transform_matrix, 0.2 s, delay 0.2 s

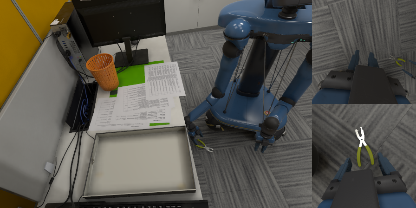R 335 -316 71, 18 50 -85, 94 -33 0, 80. L 428 72 305, 29 0 -96, 0 -100 0, 30. Base. Camera 1078 -283 1436, -58 -29 -76, -32 94 -11
right matrix: 0.282 0.943 0.178 0.335 0.802 -0.333 0.495 -0.316 0.526 0.003 -0.850 0.071; gripper: 0.080
left matrix: 0.955 -0.004 0.295 0.428 -0.004 -1.000 -0.001 0.072 0.295 0.000 -0.956 0.305; gripper: 0.030
base: 0.000 0.000 0.000

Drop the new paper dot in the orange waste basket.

right matrix: 0.282 0.943 0.178 0.341 0.802 -0.333 0.495 -0.297 0.526 0.003 -0.850 0.033
